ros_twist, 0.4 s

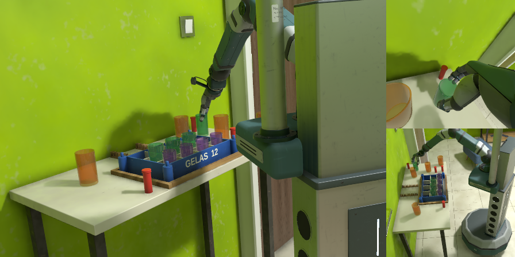R 775 133 81, 10 33 -94, 96 -28 0, 59, tips 15 10 125, 21 84 126, 4 84 125. Base. Camera -848 504 411, 96 -19 -22, -22 -97 -8

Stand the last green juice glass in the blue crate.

twist: {linear: {x: 0.000, y: 0.001, z: -0.001}, angular: {x: 0.00, y: 0.00, z: 0.00}}
gripper: {position: 0.046}
thumb: {thumb_x: 0.000, thumb_y: 0.018, thumb_z: 0.000}
index: {index_x: 0.000, index_y: -0.020, index_z: 0.000}
middle: {middle_x: 0.002, middle_y: -0.021, middle_z: 0.000}
cmd_vel: {linear: {x: 0.000, y: 0.000}, angular: {z: 0.000}}
